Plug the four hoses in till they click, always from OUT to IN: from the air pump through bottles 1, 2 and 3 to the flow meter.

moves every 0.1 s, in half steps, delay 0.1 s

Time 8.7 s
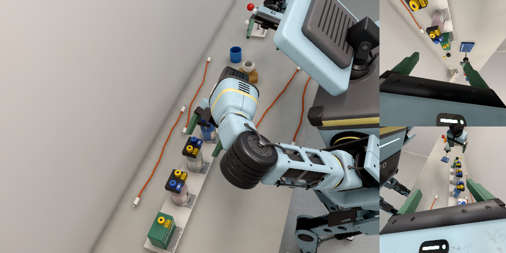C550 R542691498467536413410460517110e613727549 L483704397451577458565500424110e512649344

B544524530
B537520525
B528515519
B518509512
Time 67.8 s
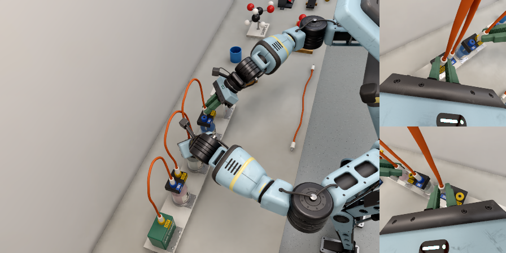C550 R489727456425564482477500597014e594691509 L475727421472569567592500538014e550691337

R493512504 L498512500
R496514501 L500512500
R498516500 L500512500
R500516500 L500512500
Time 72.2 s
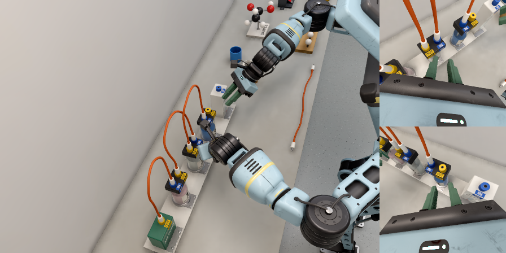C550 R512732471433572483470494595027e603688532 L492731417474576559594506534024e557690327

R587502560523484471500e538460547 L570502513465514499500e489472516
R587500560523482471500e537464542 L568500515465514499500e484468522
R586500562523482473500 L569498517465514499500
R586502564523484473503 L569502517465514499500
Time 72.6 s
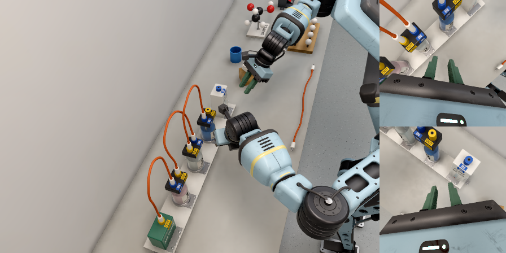C550 R530731485450586490457486589027e611680544 L507731420479589540597513521027e555684330

R584500565523484471500 L567500519465514501500
R584500565523482471500 L567500519465514499503
R584500565523482473500 L567502521465512499500
R584502565523484473500e538476525 L568502523465512499500e477462568
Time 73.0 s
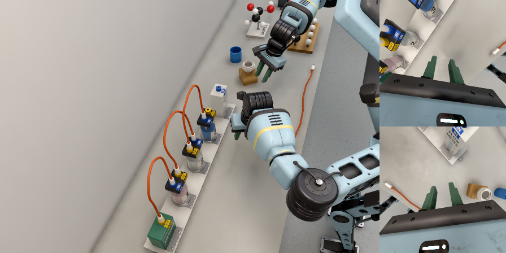C550 R549731499469595500443481580030e620676552 L522731424483597517598516507030e550679339

R584502565523484471500e535478522 L568502523465514499500
R584502565523484471503e535480520 L567504521465514499500
R584504565523484473500 L567508521465514499500
R582504565523484473500 L568510523465514499503
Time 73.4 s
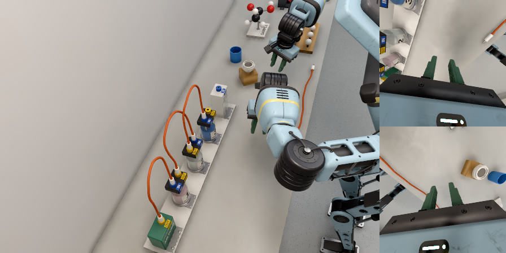C550 R569732515490598516429481568033e631671559 L539732430483598489598516490030e545670359

R582508565523484471500 L566512524465514499500
R582510565523484473500 L565518522465512499500
R580514564523484473500 L564522522467512498500
R580518564523484473500e534498516 L564526522467514498500e507498605
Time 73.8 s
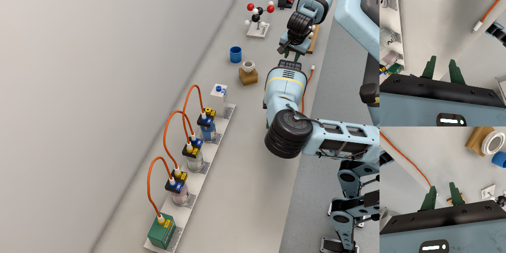C550 R585734527504595531420485558033e637670563 L552735434482593469597512478033e543667376

R580522562523484473500 L559534521465514499500e518488609
R578528562523484473500 L555538518465512501500e527494613
R577538560523486473500 L550546516469512500500e524516601
R573548557522486475500 L546556515475510499500e526522591
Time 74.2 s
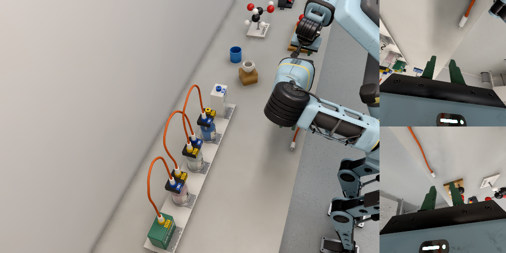C550 R603739541518586548411493545033e645672567 L564742438477582448594505466033e547666400

R565564552517490482500 L535564513484506499500e525522575
R558576544510494488500 L526566509492504500500e517532554
R541576531 L518562507e507536533
R522570518 L509554502
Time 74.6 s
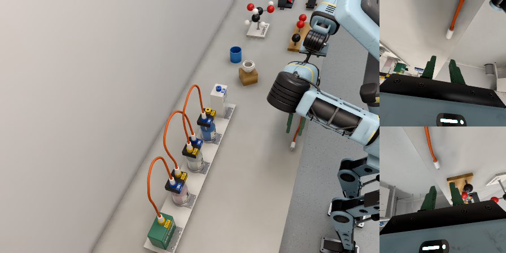C550 R617754551525578558408500539033e651679570 L572756441475576440592500462033e552672417

R507552507 L502538502
R502534502 L502524500
R500516500 L502512500
R500506500
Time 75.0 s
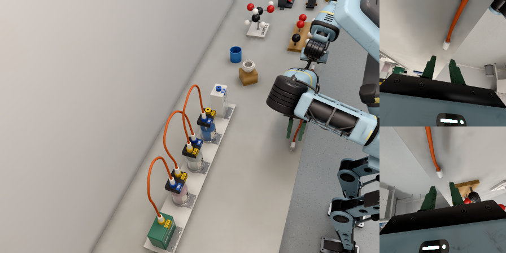C550 R618764553525578558408500539033e652685571 L572764441475576440592500462033e552678420

hold
hold
R503514504 L500512502
R504528507 L500526502
R504538507 L502536502
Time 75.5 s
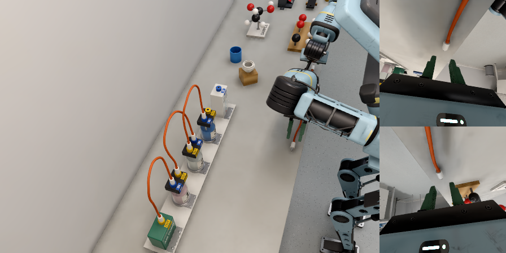C550 R619765553524578558408500539033e652686572 L572765441475576440592500462033e552679420

R501540506 L502538502
R501538504 L500534502
R500530502 L500528500
R500520500e489504496 L500518500
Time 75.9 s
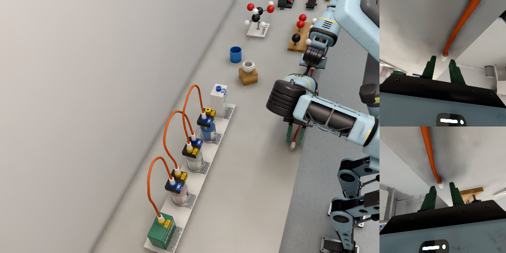C550 R619774555524578558408500539033e650690571 L573773441475576440592500462033e553685422

R500514500 L500512500
R500510500500500500500
hold
R500510500498500500467 L500504500500498500467
